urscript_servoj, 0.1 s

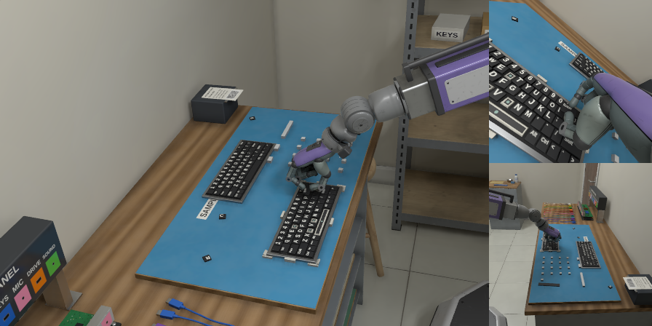R joints -1 71 39 -10 -34 24, 659 8 41, 3 9 -100, 97 -26 0, 0, tips 18 35 105, 20 59 104, 7 32 70, -8 28 65, -16 31 56. Torso joints 706. Base. Camera 735 1167 872, 5 -84 -54, -100 -1 -8
servoj([-0.0097, 1.2434, 0.039, -0.1662, -0.5996, 0.4103])
rq_move(255)
set_thumb([0.018, 0.035, 0.105])
set_index([0.020, 0.059, 0.104])
set_middle([0.007, 0.032, 0.070])
set_ring([-0.008, 0.028, 0.065])
set_little([-0.016, 0.031, 0.056])
set_torso([0.706])
set_base([0.000, 0.000, 0.0000])

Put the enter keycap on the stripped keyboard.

servoj([0.0301, 1.2174, 0.018, -0.2008, -0.5852, 0.4713])
set_thumb([0.018, 0.038, 0.102])
set_index([0.020, 0.053, 0.102])
set_middle([0.007, 0.032, 0.071])
set_ring([-0.008, 0.029, 0.064])
set_little([-0.016, 0.031, 0.057])
